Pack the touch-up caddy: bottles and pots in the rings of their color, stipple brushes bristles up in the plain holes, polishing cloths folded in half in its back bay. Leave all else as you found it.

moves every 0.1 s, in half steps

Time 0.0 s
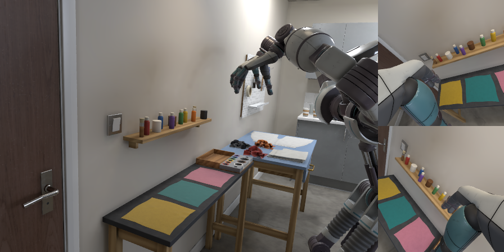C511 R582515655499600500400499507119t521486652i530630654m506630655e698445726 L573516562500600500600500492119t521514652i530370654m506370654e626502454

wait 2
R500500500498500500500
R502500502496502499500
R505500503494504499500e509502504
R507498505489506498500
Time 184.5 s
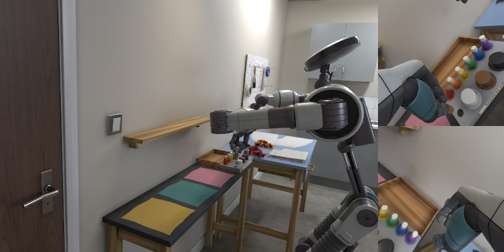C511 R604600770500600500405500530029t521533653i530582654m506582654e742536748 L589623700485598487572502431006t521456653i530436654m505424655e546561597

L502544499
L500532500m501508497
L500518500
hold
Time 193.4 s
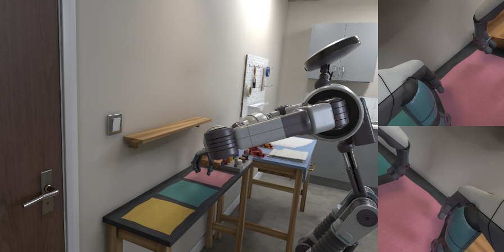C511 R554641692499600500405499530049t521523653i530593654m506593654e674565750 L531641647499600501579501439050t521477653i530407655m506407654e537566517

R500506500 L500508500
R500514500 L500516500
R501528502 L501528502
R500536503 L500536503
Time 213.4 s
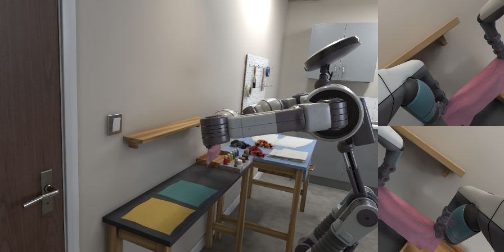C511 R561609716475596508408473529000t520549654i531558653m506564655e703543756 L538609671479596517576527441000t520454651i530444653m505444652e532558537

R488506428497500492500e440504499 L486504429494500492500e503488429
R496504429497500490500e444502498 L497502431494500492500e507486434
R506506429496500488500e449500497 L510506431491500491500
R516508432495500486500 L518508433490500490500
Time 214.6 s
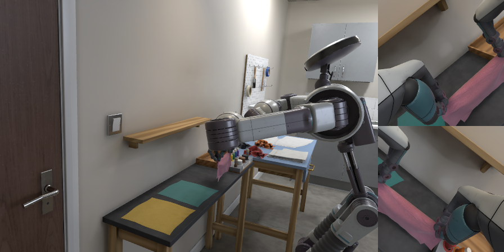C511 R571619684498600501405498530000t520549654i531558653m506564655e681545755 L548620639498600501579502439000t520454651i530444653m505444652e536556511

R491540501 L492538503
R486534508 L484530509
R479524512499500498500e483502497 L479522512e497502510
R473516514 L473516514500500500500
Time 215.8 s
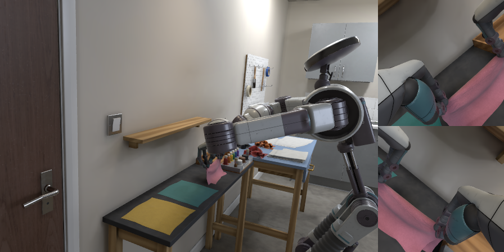C511 R556632692501600499405501530000t520549654i531558653m506564655e672550753 L533632647500600500579500439000t520454651i530444653m505444652e535561517

R477524512e485506496 L477524512
R477528512 L477528512
R478526513 L474526511
R475524513 L475524513
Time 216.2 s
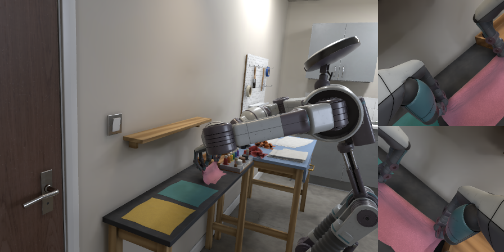C511 R551637694501600499405501530000t520549654i531558653m506564655e668552752 L528637650500600500579500439000t520454651i530444653m505444652e535563519

R477526512 L477526512
R477526512 L477528512
R477526512 L478526511
R478522511 L478520511e500504510
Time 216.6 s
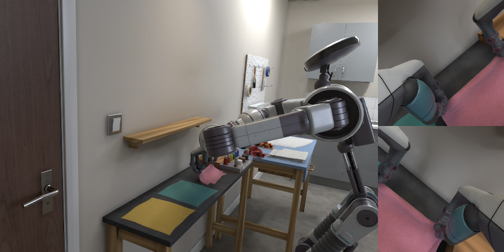C511 R546643697501600499405501530000t520549654i531558653m506564655e665554750 L523643652500600500579500439000t520454651i530444653m505444652e535566522

R484518509 L484516509e499500508
R491510504 L489510505
R497506502
R498500501501500502500
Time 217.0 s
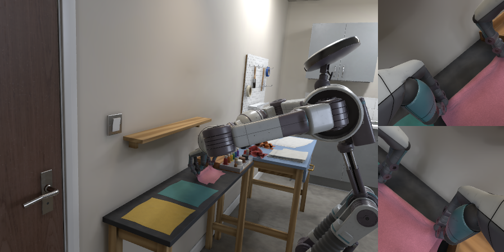C511 R545645698500600499405501530000t520549654i531558653m506564655e664556750 L521645653500600500579500439000t520454651i530444653m505444652e535566523

hold
hold
Lt504479493
Rt504526489i498488494m500493496 Lt503483494i499511495m501502499
Rt503508496i500505501m500504499 Lt502496499i500494501m500489502
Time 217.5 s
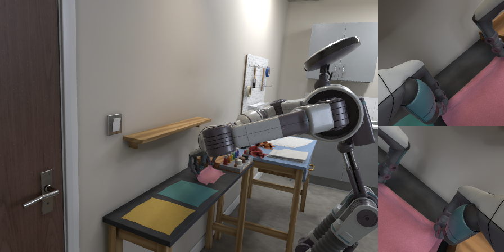C511 R544645698500600500405500530000t520549653i530559654m506564654e664556750 L521645653500600500579500439000t520454651i531443653m506443652e535566523

Rt501489500i501520502m500514500 Lt501510502i500478503m500482502
Rt501483501i500522501m500518501 Lt501514502i499476501m500476502
Rt501482501i500517501m500516501 L498500501i499481501m500484501
Rt500491500i499509499m500508500 Li499490500m500490501
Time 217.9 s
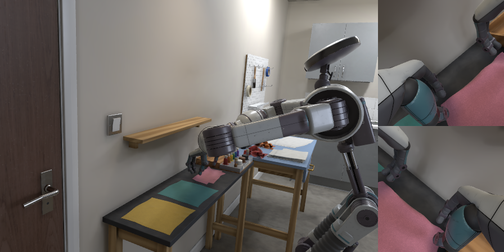C511 R545644698500600500405500530028t521534653i530581655m506583655e664556750 L521645653500600500579500439026t521466653i530419655m506419654e535566523

Lm500496500
hold
Ri500501500
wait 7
R502496499 L502498499
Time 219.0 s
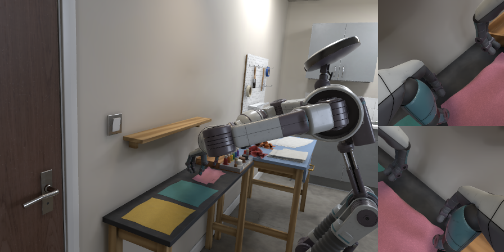C511 R545644698500600500405500530031t521533653i530583654m506584654e664556750 L521644653500600500579500439030t521467653i530417655m506417654e535566523

R503492498 L502492499
R505482497 L503484498
R507474493e502482503 L504478495
R513474488 L509478491
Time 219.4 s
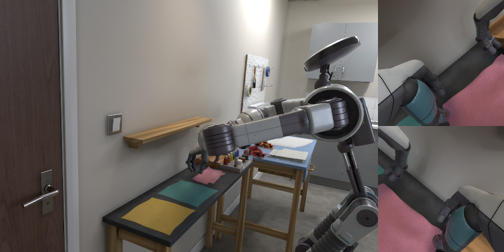C511 R546640697500600500405500530031t521533653i530583654m506584654e664554750 L522641653500600500579500439030t521467653i530417655m506416654e535565522

R522482482 L515482487
R531494478 L520492480
R537500476 L523496477
R539506475 L524502475
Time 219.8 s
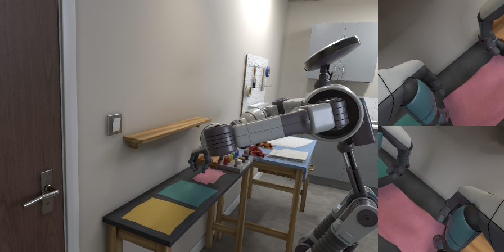C511 R552639692500600500405500530031t521533653i530583654m506584654e667554751 L526639648500600500579500439030t521467653i530417655m506416654e536564518

R542508473500500500500e515504504 L527506476501500502500
R537508473e512502503 L524508478e505500479
R531506478 L520506480
R521504485 L517502486
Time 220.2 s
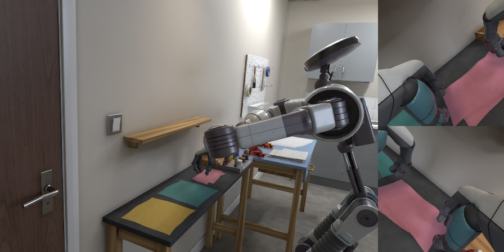C511 R559640687499600500405499530031t521533653i530583654m506584654e670555752 L531640644499600501579502439030t521467653i530417655m506416654e537564514

R517506490500500500500 L512506489
R509502496 L505504494
R503500498
hold
hold
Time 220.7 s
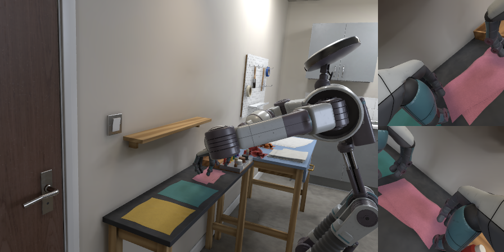C511 R561641686499600500405499530031t521533653i530583654m506584654e671556752 L532641643499600501579501439030t521467653i530417655m506416654e537565513

Lt500499500i500502499
R502504499t500504500i500497500m500496500 L503504498t500496500i500505499m500504500
R508510497i500496500m500495500 L505510494i500503500m500501500
R514520495t500501500i500501500m499500500 L510520490t501489498i500507499m500503499
R521526495t501507498i500496499m500498499 L513524488t500499500i500501500m500502500
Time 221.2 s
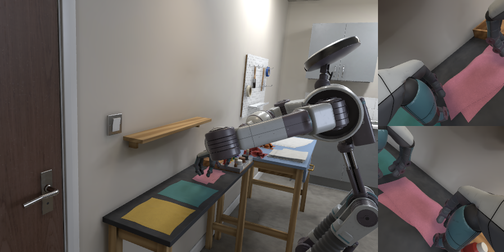C511 R562643685499600500405499530024t521536653i530581654m506580654e672557752 L533643642499600501579501439022t522462653i530421654m506419654e538566512

R523530494t500501500i500499500m500499500 L517530486t500496499i500503499m500503500
R524530493t500503500i500498500m500498500 L517530486t501489497i500507498m500505499
R520528493t501510498i500494499m500496499e504508499 L515528487t500503500i500498500m500499500e505510494
R514524495t502520494i500487496m500493498 L510522490t499505501i500497501m500499500
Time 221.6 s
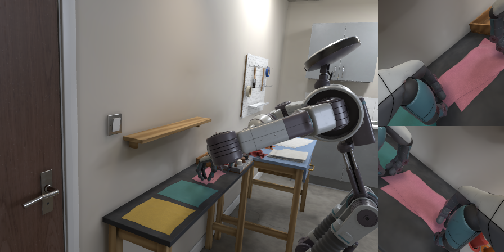C511 R567649684499600500405499530018t522540652i530578654m506579654e674560752 L536649639499600501579501439009t523454651i530427653m506423654e539569510

R506516498t500498500i500501500m500501500 L507518495
R504516499t499490503i500505502m500503502 L503516498
R500512500m500504502 L502512499t500501501
R500510500 L500510500
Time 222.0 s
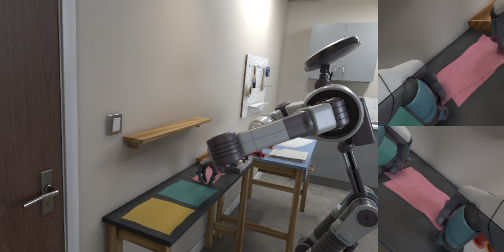C511 R568652684499600500405499530019t522539653i530578655m506579655e674561751 L537652638499600501579501439021t521462653i530422654m506421654e540571509

L500506500
Rt500499500
R500502500
Li500499501
hold
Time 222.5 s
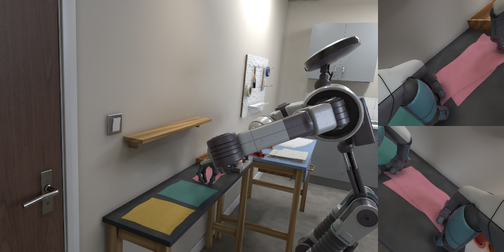C511 R568653684499600500405499530021t521537653i530578655m506579655e674562751 L537653638499600501579501439021t521463653i530422655m506421654e540571509

hold
Rt500504500i500496500m500496500 Lt500496500i500503500m500502501
Rt500506500i500494500m500494500 Lt500494500i500506500m500504501
Ri500494500 Lm500504500
Rt500505500i500493500m500494500 Lt500495500i500507500m500506500
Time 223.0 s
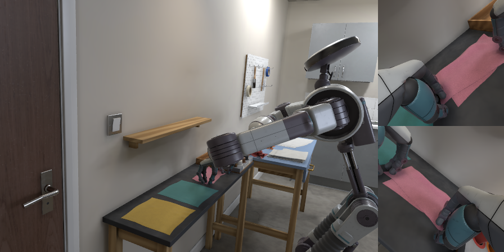C511 R568653684499600500405499530012t522542653i530574655m506575655e674562751 L537653638499600501579502439013t521458653i530425656m506424655e540571509

Rt500505500i500494500m500494500 Lt500495500i500502499m500506500
Rt500505500i500493499m500493499 Lt500495500m500505500
Rt500505500i500493499m500498499 Lt500495500m500506500
Rt500505500i500494500 Lt500495500m500506500
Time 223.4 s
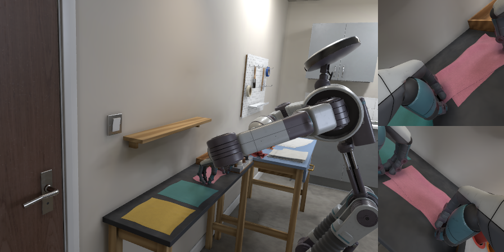C511 R568653684499600500405499530000t522548654i530566655m506569655e674562751 L537653638499600501579502439004t522452654i530425655m506431655e540571509

Rt500505500i500495500 Lt500495500m500506500
Rt500506500i500495499 Lt500495500m500506500
Rt500505498m500498499 Lt500496499i500504499m500502499
Rt501514495i499489496m500495498 Lt501488495i500510497m501504497
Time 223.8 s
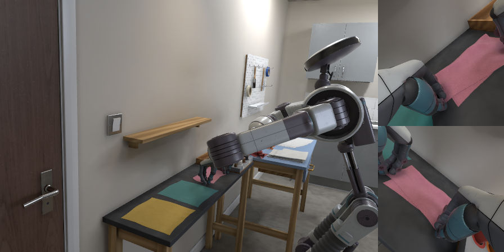C511 R568653684499600500405499530000t521550654i530564655m506570654e674562751 L537653638499600501579501439000t522447654i530425655m505437655e540571509

Rt502524490i499483493m501491497 Lt502478491i500517495m501507496
Rt504531486i498478490m501491496 Lt503473488i499519493m501509495
Ri498478490
Li499517493
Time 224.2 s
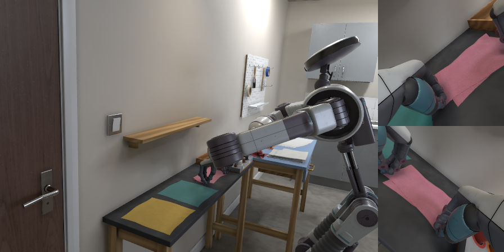C511 R568653684499600500405499530000t520554652i531563655m506563652e674562751 L537653638499600501579501439000t522442652i529430654m506439653e540571509

hold
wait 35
R498494501 L500496500
R498488501 L498490501
R497478502t505528488 L497480502
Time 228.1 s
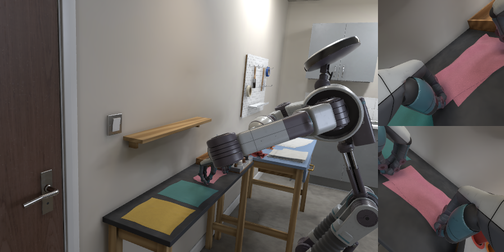C511 R568652684499600500405499530000t520554652i530563655m506563652e674561751 L537652638499600501579501439000t522442652i530430654m506439653e540571509

R497474502 L497472502
R494470502 L498470501
R496472501m500496498 L498472501e494480499
R497478502t503513495i499491495m500500501 L498478501t502484492i500513495m500504498
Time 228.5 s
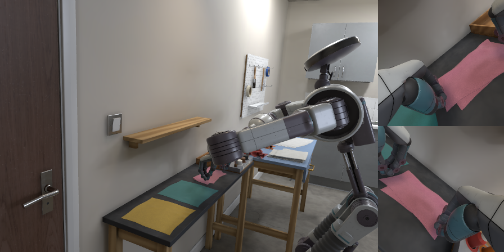C511 R567646684499600500405499530000t520554653i530563655m506563652e675559752 L537646638499600501579501439000t522442652i530430654m506439653e539568509

R498486501 L496484501t501491495i500508497m500502499
R500494500t503511496i499492496m500501500 Lt500499498i500503499m500499500
R500496500t502510496 Lt499504500i500499500m500497501
Rt501505497i500494498m500501500 L500500500i500498500
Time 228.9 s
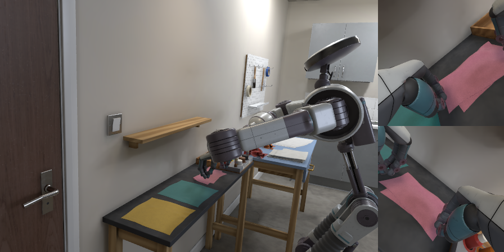C511 R567644684499600500405499530000t520554652i530566655m506565653e675558752 L536644639499600501579501439000t522445651i530430654m506438653e539567509

Rt501499499i500498499m500503501
R498500501 Lt499502500
R494502502t500494501i500504501m500506502 L498502504t499507501i500497501m499495501
R490506503t500485501i501514501m500512501 L494504509t499516502i500491501m500485502
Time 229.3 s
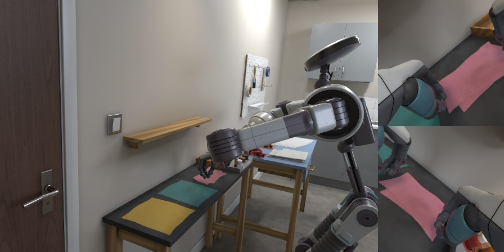C511 R566644684499600500405499530000t520551652i531566655m506568654e675558752 L536644639499600501579501439000t521448652i530428654m505435654e538567509

R485510503t501479501i501518502m500515501 L492508516t499521502i500488501m500485500
R482512503i500517500m500512500e483500497 L491510521t500517501i500490500m500485500
R482514503i499509499e482500496 L491512521
R485516503t500497500i499503499 L490514520m500495500
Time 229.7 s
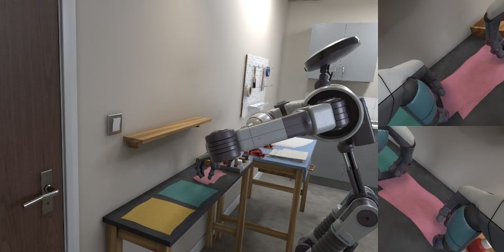C511 R563647685499600500405499530033t521531653i531585656m506583654e672558751 L534646643499600501579501439031t520468653i530416655m505417655e538568513

R491516501 L493516515
R496518501 L497518510t501499500i500501500
R497516500t501501500i499499499 L498516504
R500516500 L498516501
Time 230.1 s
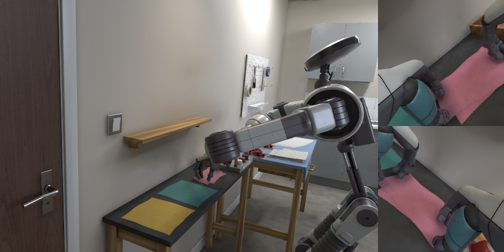C511 R561650685499600500405499530034t521531653i530585655m506584654e670560751 L533650645499600501579501439032t521468653i530416655m505416655e538570515

R500516500 L499516498
R500514500 L499514498
R500510500 L500512500
R500508500 L502510499
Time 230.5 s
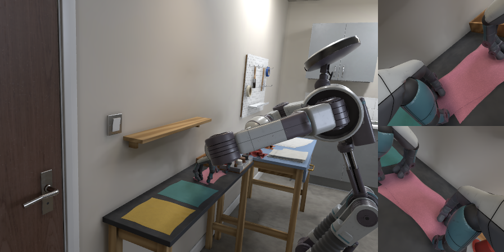C511 R562653685499600500405499530032t521531653i530584654m506584654e670562750 L533653645499600501579501439032t521468653i530416655m505416655e538572516

L502506499
Ri500501500 Li500499500e497494502
Rt500504500i500499500m500499500 Lt500501500
Rt501507499i500496500m500498500
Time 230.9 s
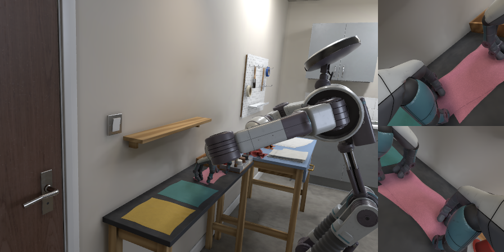C511 R562653685499600500405499530032t521532653i530584654m506584654e670562750 L533653645499600501579502439031t521468653i530416655m505416655e538571516

Rt501512498i500493499m500496499 Lt500499500i500502500m500502500
Rt502519495i500488497m500493498 Lt500495500i500505500m500505500
Rt502524492i500484495m500490497 Lm500505500
Rt502519493i500487496m500491498 Lt500495500i500506500m500506500
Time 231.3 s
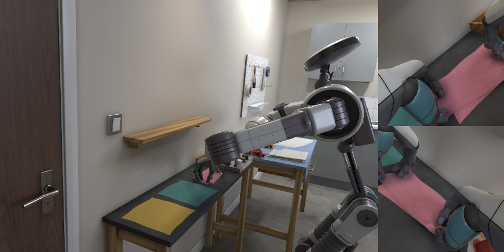C511 R562653685499600500405499530003t523551649i530572651m506577652e670562750 L533653645499600501579502439026t521465653i530418655m505420655e538571516

Rt501512496i500491498m500493499 Lt500495500i500506500m500506500
Rt501511496i500490497 L502506499i500501500m500506500
Rt501513496i499489497m500496500 Lt500495500m500506500
Rt501514495i499488496m500495499 Lt500495500i500500499m500506500
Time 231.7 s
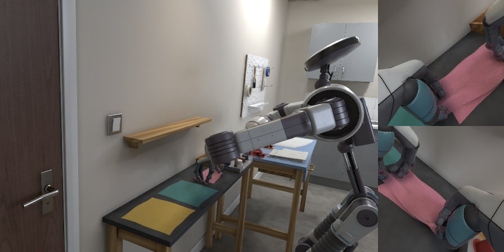C511 R562653685499600500405499530000t524553649i530571652m506571652e670562750 L533652645499600501579502439017t521461653i530419655m505427655e538571516

Rt501515495i499487496m500495499 Lt500495500m500506500
Rt501516494i500485495m500495499 Lt500495500m500506500
Rm500495499 Lt500494500m500506500
Rt501517493i500484494m500494498 Lt500493499m500506499
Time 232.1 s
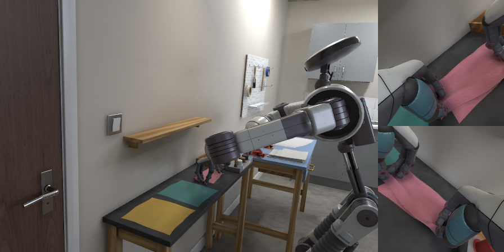C511 R562653685499600500405499530000t523553650i530571653m506569652e670562750 L533652645499600501579501439010t521457654i530419655m505434655e538571516

Rt501518493i500484494 Lt500497499m501501499
Lt501486495i500508498m501504498
Ri499484494m501494498 Lt503476492i499515496m501507497
Rt502519492i499484494 Lt504471488i499519494m501509496
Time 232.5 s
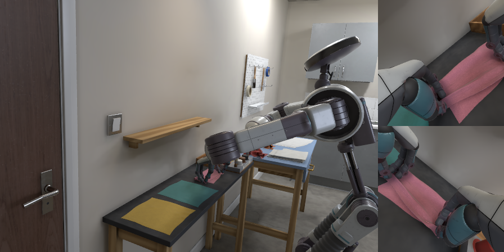C511 R562653686499600500405499530000t523553650i530570653m506568653e670562750 L533653645499600501579501439000t522448651i530426653m506437654e538571516

hold
Ri499483494 Lm500509495
Rt502520491m500494497
hold
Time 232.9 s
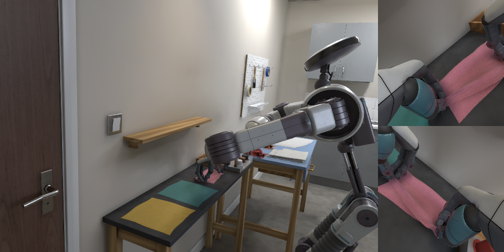C511 R561653685499600500405499530000t522552651i529570654m506567653e670562750 L533653645499600501579501439000t523446651i529427653m505438654e538571516

Rt502521491i500483493m500494497
Li500513495m502508496
hold
R498498501 L500496500
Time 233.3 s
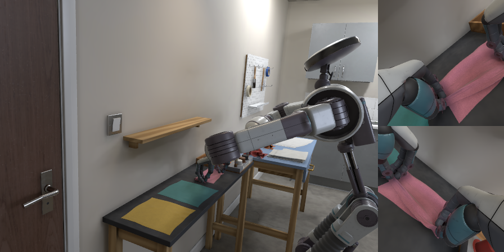C511 R561653685499600500405499530000t522553651i530569654m506567653e670562750 L533653645499600501579501439000t523445651i530428653m506438654e538571516

R498490501 L498490501
R497480502501500502500 L497480502501500502500
R495472503e503484505 L497472502502500503500
R493468505501500504500e501480504 L497468502502500503500
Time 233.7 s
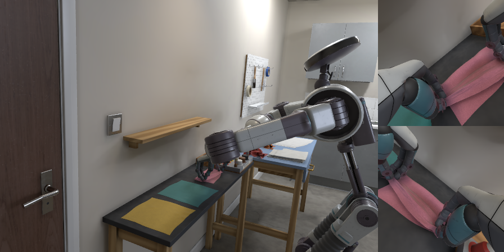C511 R561649686498600501405498530000t522553651i530569654m506567653e671561751 L533649645498600502579503439000t523445651i530428653m507438654e538570515

R493466505 L497466502
R495470503501500502500 L497470502501500502500
R493472505501500502500 L497472502502500503500
R495482503501500502500 L498482501
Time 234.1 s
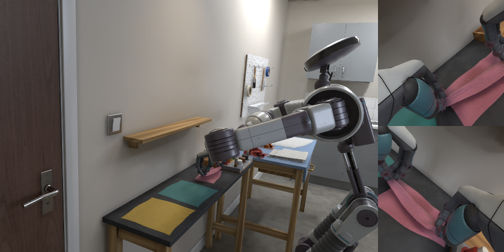C511 R559643687496600501405496530000t522553651i530569654m506567653e671557752 L532643646496600503579505439000t523445651i530428653m507438654e537568514

R497488502 L498488501
R498492501 L498494501
hold
R500500500 L500500500
hold
L500498500
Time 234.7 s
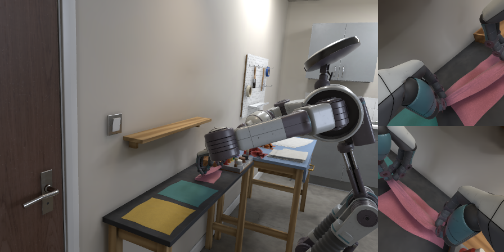C511 R559641687496600501405495530000t522553651i530569654m506567653e672557752 L532641646496600503579505439000t523445651i530428653m507438654e537567514

R500496500501500502500 L500494500501500502500
R498488501501500504500 L500488500
R497480502501500504500 L498480501502500503500e499488496
R495472503502500506500 L498472501503500505500e498484494
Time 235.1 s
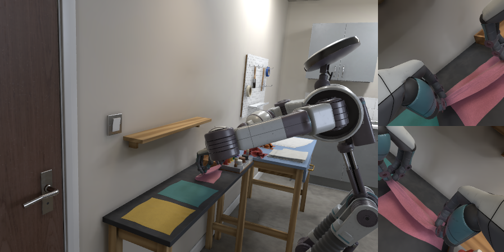C511 R559639687493600502405493530000t522553651i530569654m506567653e673556752 L531639646495600504579507439000t523445651i530428653m507438654e537566514

R492464506503500508500 L497464502506500508500e499484491
R492460506501500509500 L498460501506500508500
R489448508503500510500 L495446503507500510500
R489442508504500512500e512480506 L495440503507500510500
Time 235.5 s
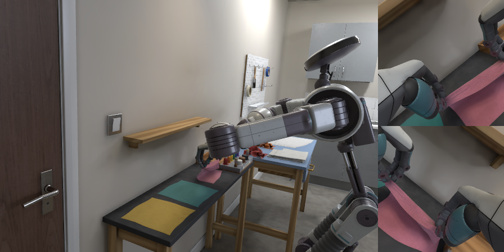C511 R556630689487599504406487530000t522553651i530569654m506567653e675554753 L530630647489599509579514440000t523445651i530428653m507438654e537563512

R489438508505500514500e512478506 L495438503508500511500
R487438509505500514500e513480505 L495436503508500511500
R489440508505500514500e513484505 L495438503508500511500
R490442510504500512500e512484503 L495442503508500511500
